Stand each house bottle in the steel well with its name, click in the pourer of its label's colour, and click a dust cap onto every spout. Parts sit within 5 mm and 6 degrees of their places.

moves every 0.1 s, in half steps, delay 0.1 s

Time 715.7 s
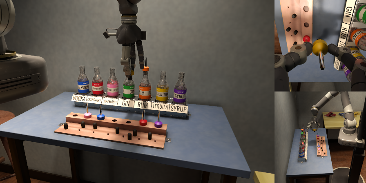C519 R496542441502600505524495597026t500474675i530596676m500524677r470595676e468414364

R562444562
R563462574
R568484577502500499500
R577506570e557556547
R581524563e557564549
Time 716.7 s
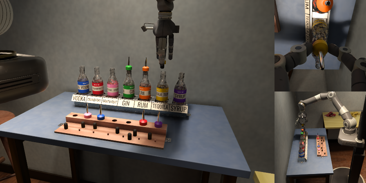C519 R532538473500600505524495597026t500474675i530596676m500524677r470595676e488437385

hold
hold
hold
R500512500501500497500t500518494i500502499m500472489r500503499
R500524500t500528488m500458478
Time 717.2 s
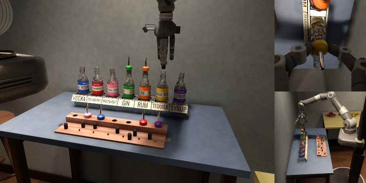C519 R533539473502600506524494597026t500474675i530596676m500524677r470595676e489439386

R500530500t500531486i500501499m500455475r500501499
R500532500t500526489i500498501m500461481r500497501
R500534500t500521492i500494502m500469486r500493503
R500534500t500515495i500493503m500477491r500493503
R500532500t500513496i500496502m500478492r500496502
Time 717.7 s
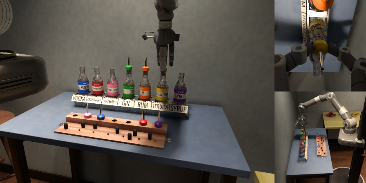C519 R533548473502600506524494597025t500475675i530594677m500523677r470593677e490441387

R499540498t500517494i500500499m500473489r500501500
R500540500t500520492i500502499m500469487r500503499
Rt500523491i500503499m500465485
R502526499t500526490m500461482r500502499
Rt500529488m500457479
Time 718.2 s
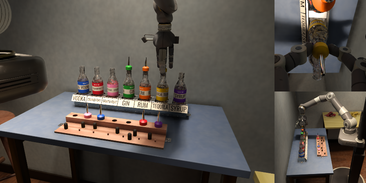C519 R533550473503600506523493597024t500475674i530594677m500523676r470593677e491442388

R502522499t500530487m500455477
R502504499
R502484499e500498494
R502482499
Rt500529487m500458478
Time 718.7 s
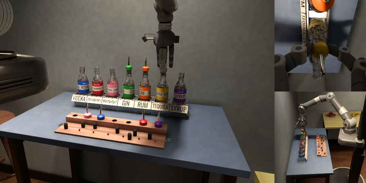C519 R533548474502600506524494597024t500475675i530594677m500522677r470594677e491442387

hold
Rt500531486m500456476
R500496500
hold
Rt500522491m500467485
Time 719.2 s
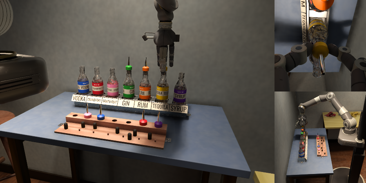C519 R533548473502600506524494597024t500475675i530594677m500522677r470594677e491442387

R500504500t500507498m500490497
R500510500t500499500m500501500
Rt500498500m500502500
Rt500497500m500502500
Rt500496500i500502499m500504500r500502499
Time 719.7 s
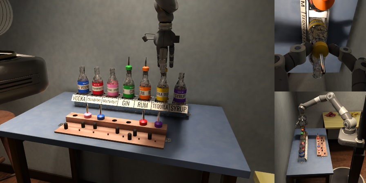C519 R533549473502600506523494597029t500472675i530594677m500525677r470594677e491443387

R500496500t500492500i500516491m500507500r500515492
R500486500t500491500i500519489r500520489
R499474498t500492500i500519488r500522486
R497460499t500497501i500515489m500503501r500516489
R499448498t500500501i500512491r500511491
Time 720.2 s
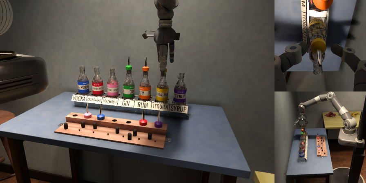C519 R533545473502600506523494597046t500463675i530613666m500532677r470615665e490441387

R499436492t500502500i500509493r500507494
R497432478
R494448456r500503497
R492468435e486464448
R486486416499500503500e483462434
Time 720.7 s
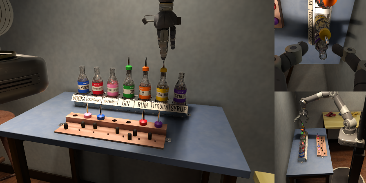C519 R532529466503600506523493597046t500464676i530624658m500534678r470620661e485432381

R482502403r500503497e478460431
R475520403e475464434
R472536410r500503497e478474444
R474554418r500503497e488486456
R479566427r500506495e497496465
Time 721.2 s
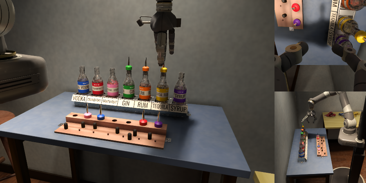C519 R526534441502600506523494597046t500464676i530624657m500534678r470618663e478422363

R486578435496500501500e511508475
R493584444
R498592453
R500594460
R499598471
